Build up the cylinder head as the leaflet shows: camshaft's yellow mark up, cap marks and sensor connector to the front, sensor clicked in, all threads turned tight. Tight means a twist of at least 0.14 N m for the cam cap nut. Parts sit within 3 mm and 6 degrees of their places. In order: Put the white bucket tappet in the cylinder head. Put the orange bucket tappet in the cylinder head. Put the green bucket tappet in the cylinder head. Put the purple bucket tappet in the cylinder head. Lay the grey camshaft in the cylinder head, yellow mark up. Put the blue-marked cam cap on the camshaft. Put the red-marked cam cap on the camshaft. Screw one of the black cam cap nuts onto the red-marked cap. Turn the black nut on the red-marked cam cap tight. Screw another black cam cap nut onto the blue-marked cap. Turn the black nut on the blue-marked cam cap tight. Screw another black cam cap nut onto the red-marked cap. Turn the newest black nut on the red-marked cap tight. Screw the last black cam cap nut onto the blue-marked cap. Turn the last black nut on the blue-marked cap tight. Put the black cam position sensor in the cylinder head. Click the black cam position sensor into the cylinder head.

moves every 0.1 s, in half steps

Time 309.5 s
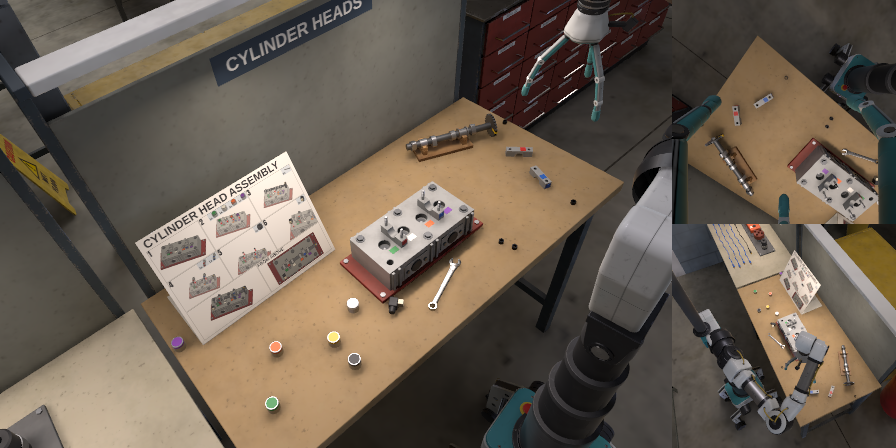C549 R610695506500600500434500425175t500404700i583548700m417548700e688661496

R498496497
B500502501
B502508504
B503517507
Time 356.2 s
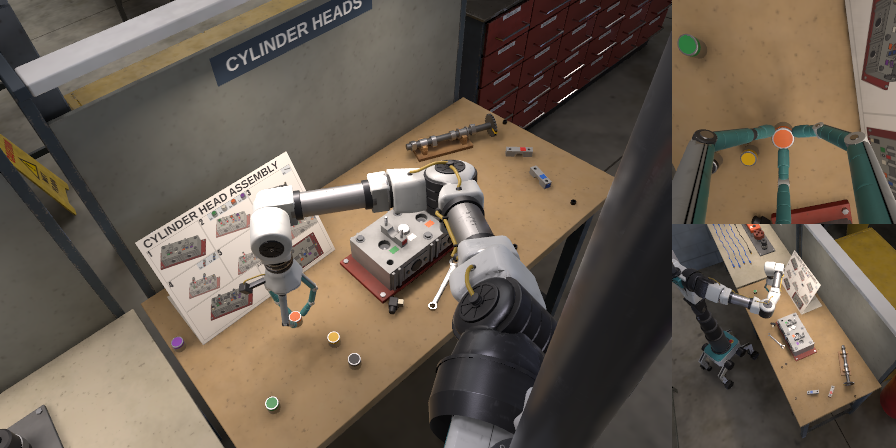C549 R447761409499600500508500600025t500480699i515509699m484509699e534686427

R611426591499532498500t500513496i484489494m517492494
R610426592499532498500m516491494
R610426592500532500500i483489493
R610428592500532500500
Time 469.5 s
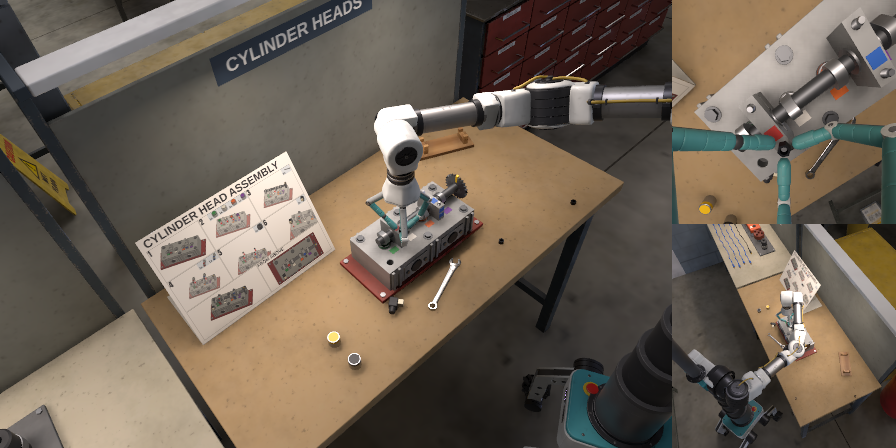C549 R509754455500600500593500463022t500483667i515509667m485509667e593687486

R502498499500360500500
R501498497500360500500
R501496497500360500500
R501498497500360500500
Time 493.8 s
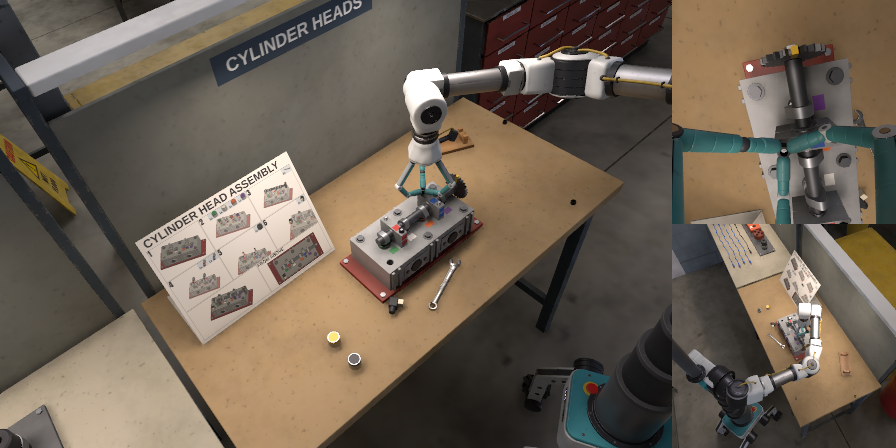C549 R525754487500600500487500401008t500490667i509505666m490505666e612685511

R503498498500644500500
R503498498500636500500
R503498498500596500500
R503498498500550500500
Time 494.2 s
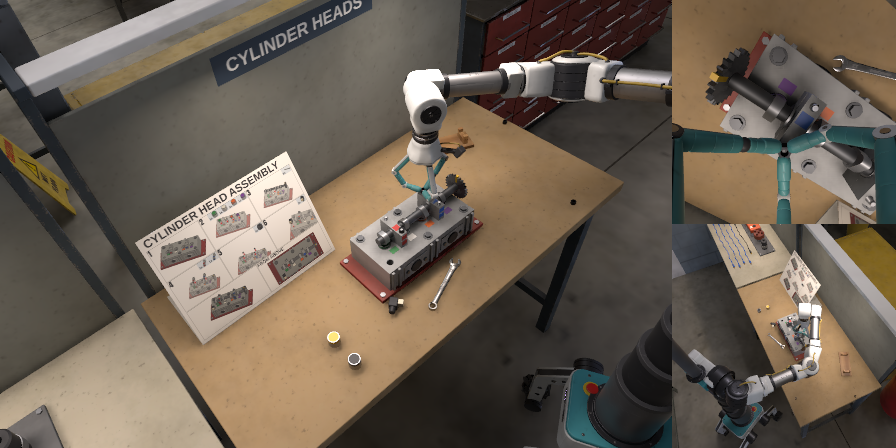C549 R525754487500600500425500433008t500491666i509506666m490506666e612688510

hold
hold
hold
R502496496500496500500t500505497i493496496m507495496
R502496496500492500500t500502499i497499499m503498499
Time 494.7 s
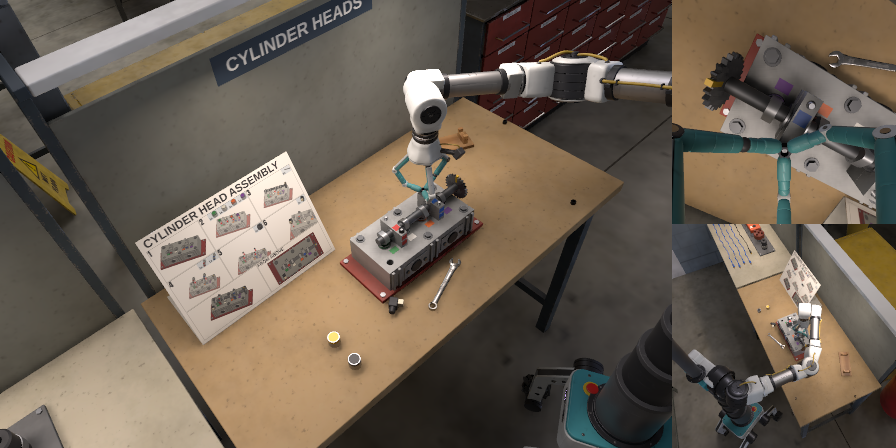C549 R525754487500600500423500436008t500491666i509506666m490506666e612688510

R502496496500478500500t500499500i501500500m500500501
R502496496501458502500i501501500m499501500
R502496496501424502500t500498500i502501500m499501500
R501496497501392502500t500497500i502501500m498501499
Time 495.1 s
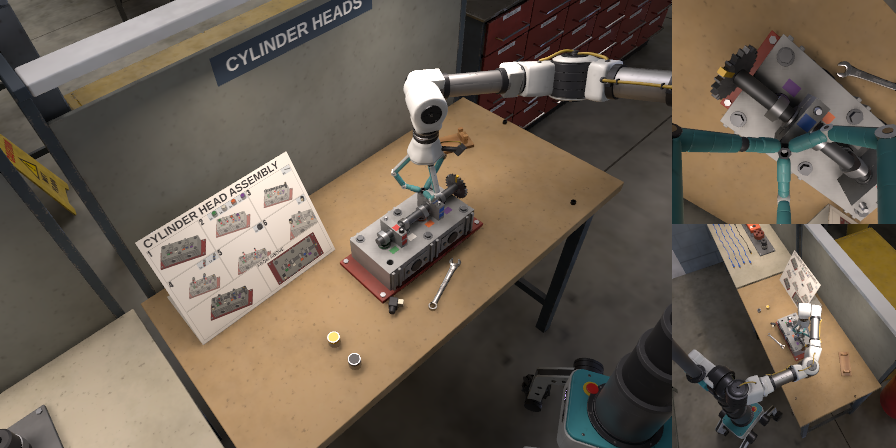C549 R526754486500600500440500420013t500489667i511507667m488507667e612687511

R501496497500370500500t500496500i503502500m497502499
R501496497502362499500i502501500
R501496497502362499500t500498500
R501498497500362500500t500498500i501500500
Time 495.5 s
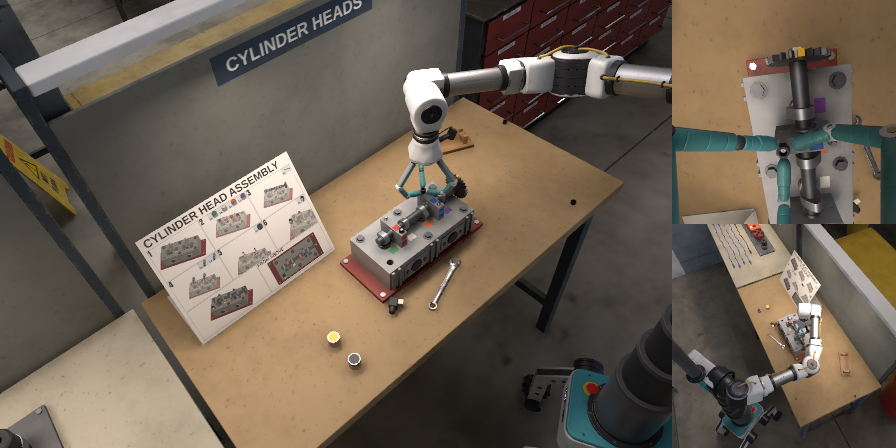C549 R526754486500600500515500401019t500485667i513508667m485509666e611684511

R501498497500360500500t500498501m500500501
R502498499500360500500i501500501
R501496497500360500500i501500501
R501496497500360500500
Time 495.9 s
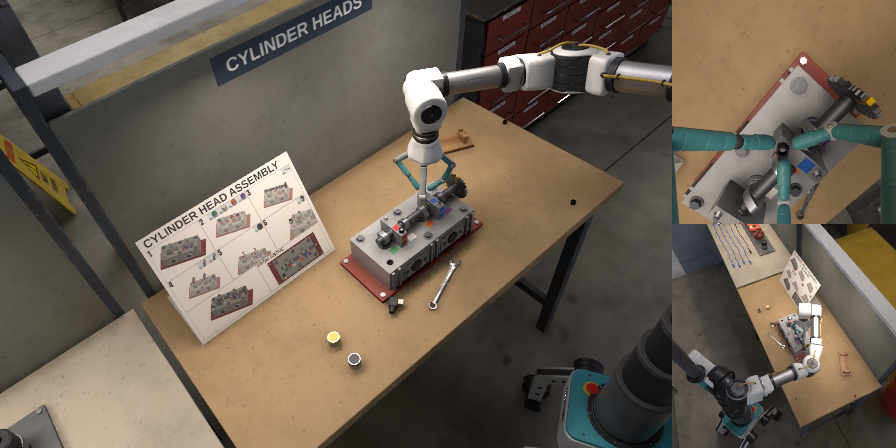C549 R526754486500600500584500445022t500483668i515508667m485509667e611682512

R501498497500360500500
R501498497500360500500
R501496497500360500500
R502496496500360500500
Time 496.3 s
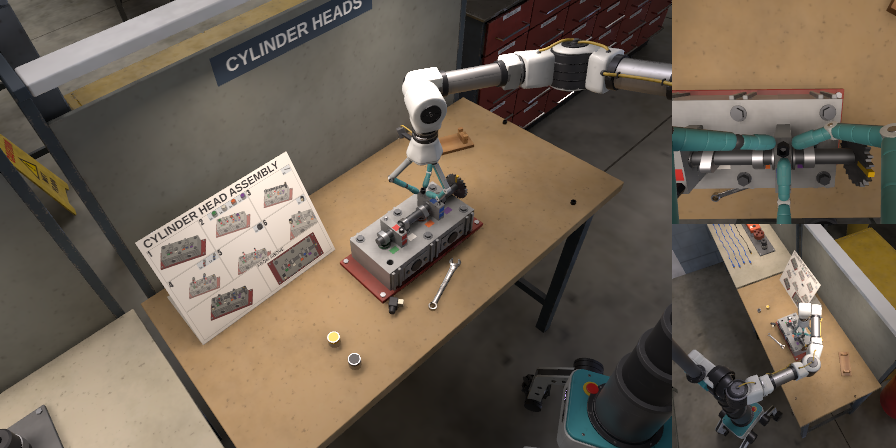C549 R525754487500600500596500527022t500483668i515508668m485509667e611680512

R502498496500362500500
R502498496500362500500
R501498497500360500500
R501496497500360500500
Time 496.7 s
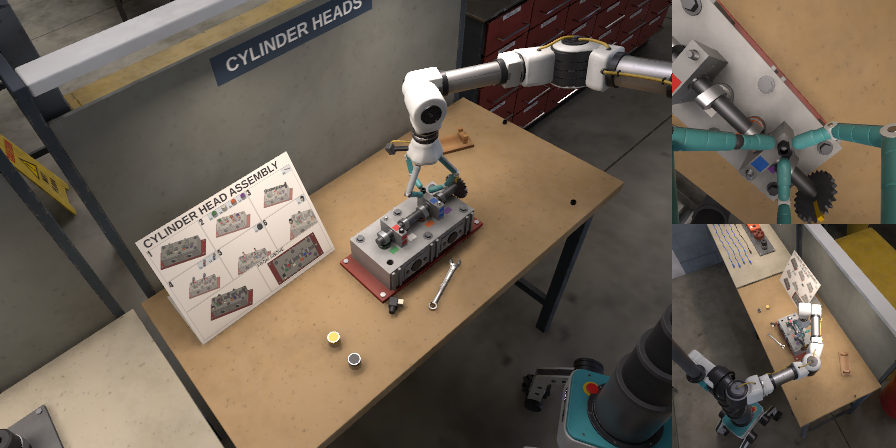C549 R525754486500600500545500589022t500483668i515508668m485509667e611679512

R501498497500360500500
R501496497500360500500
R501498497500360500500
R501498497500360500500
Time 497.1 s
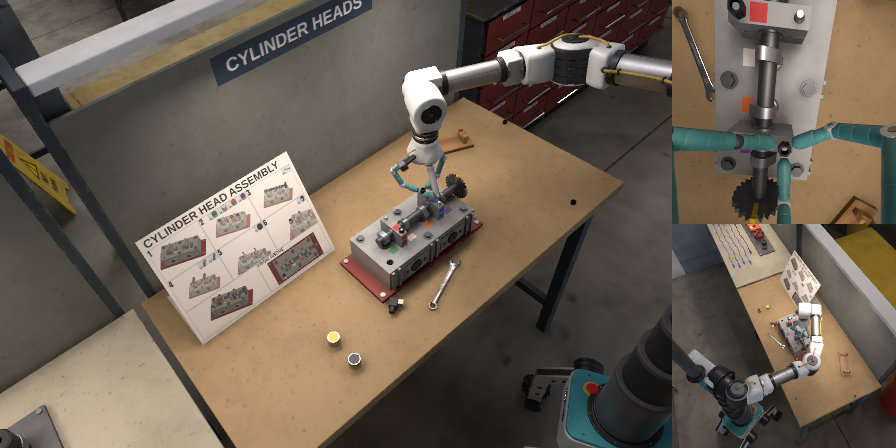C549 R525754486500600500463500593022t500483668i515508668m485509667e611677513

R501498497500360500500
R501496497500368500500
R501496497500408500500
R502496496500452500500
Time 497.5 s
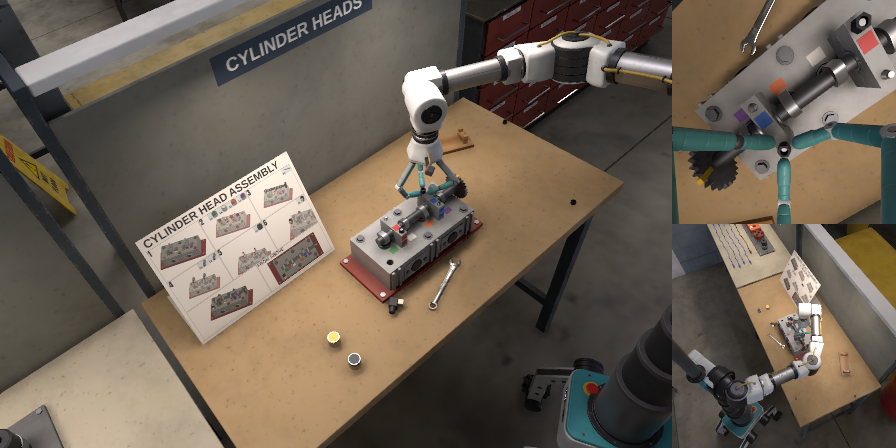C549 R525754486500600500409500541022t500483668i515508668m485509667e611676513

hold
hold
R502498499
hold
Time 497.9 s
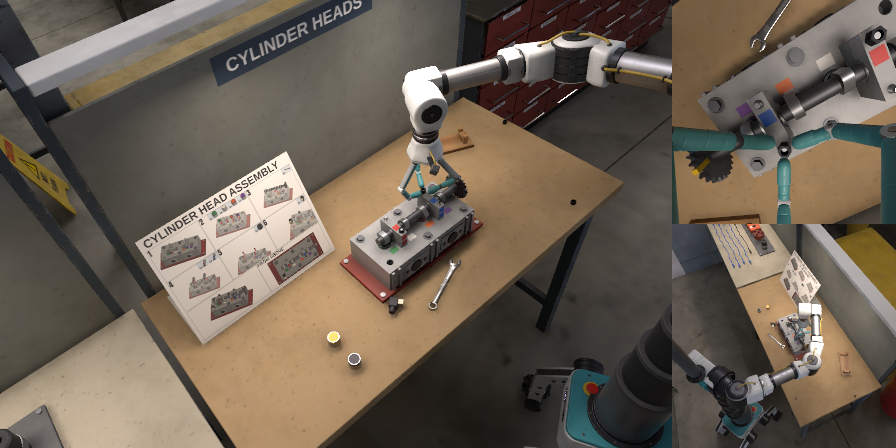C549 R525754486500600500406500534022t500483668i515508668m485509667e611676513

Rt500503500i497499500m502499500
Rt500505500i495498500m504498500
R501498497500502500500t500505500i496497500m504498500
R501498497500504500500t500505500i496497500m504498500
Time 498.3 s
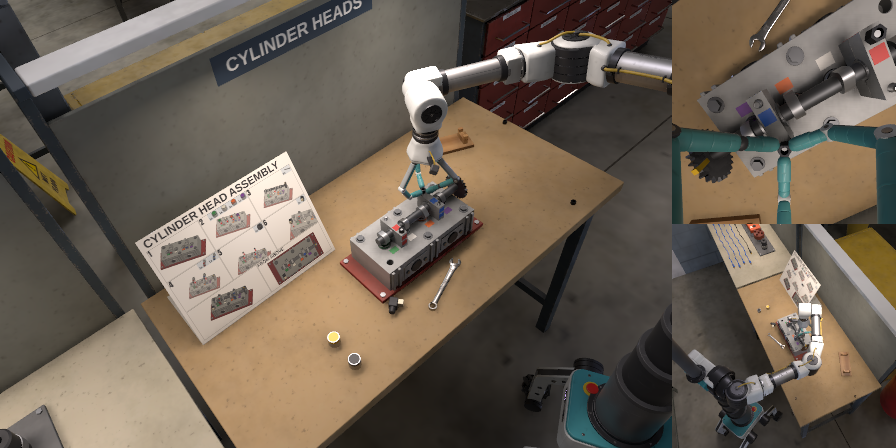C549 R525754487500600500406500535012t500488668i511506668m489507667e611676513

R502498496500508500500t500505500i500499500m504497500
R502498496500518500500t500500499m504497500
R501498497500534500500t500502498i496498498m502499498
R501498497500570500500t500505496i492496495m505497496
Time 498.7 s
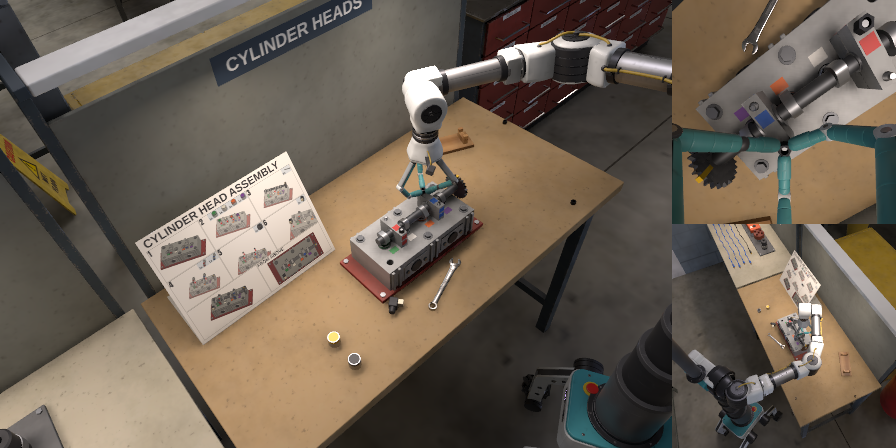C549 R525754487500600500412500548010t500489667i510505668m491506667e611676513

R502498496500604500500t500507496i491495495m506496495
R502496496500628500500
R501496497500636500500t500507497i491495495m507495496
R501496497500640500500t500507496i490494494m508495495
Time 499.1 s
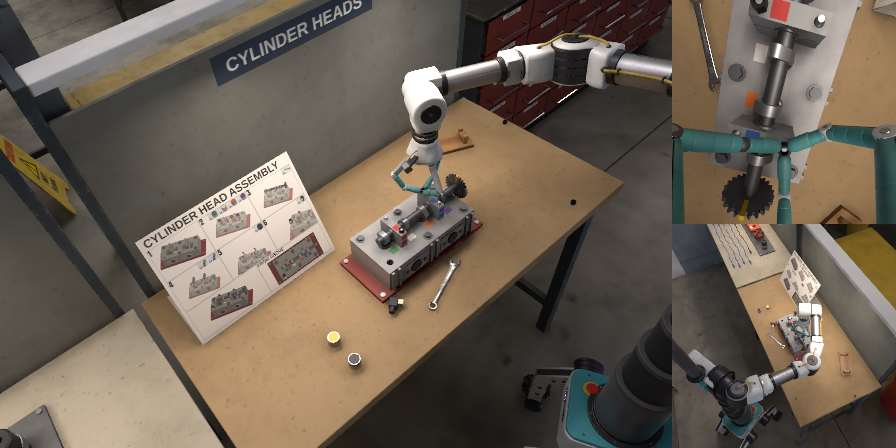C549 R525754486500600500469500595008t500490667i510506667m491506667e611677513

R501496497500640500500t500508496i489494494m509494495
R501496497500640500500
R503496498500640500500
R503496498500642500500m510495494
